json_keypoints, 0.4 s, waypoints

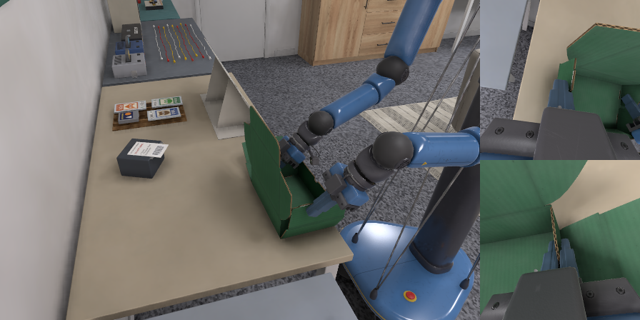R 622 -74 834, 75 3 -66, 4 -100 -1, 7. L 602 211 931, 57 -21 -80, 5 -96 28, 0. Base. Camera 903 724 1492, -19 -79 -58, -97 25 -1
{"right": {"points": [531.8, -77.8, 913.9, 621.0, -60.3, 834.4, 622.1, -87.0, 834.2]}, "left": {"points": [534.2, 236.1, 1026.9, 602.6, 201.8, 933.9, 601.7, 221.0, 928.4]}, "base": [0.0, 0.0, 0.000]}

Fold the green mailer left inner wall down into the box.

{"right": {"points": [528.5, -80.6, 892.8, 619.9, -68.9, 815.3, 620.3, -88.9, 815.3]}, "left": {"points": [533.9, 176.1, 1020.1, 607.1, 137.2, 928.3, 604.3, 196.6, 920.5]}, "base": [-0.1, -0.2, -0.001]}
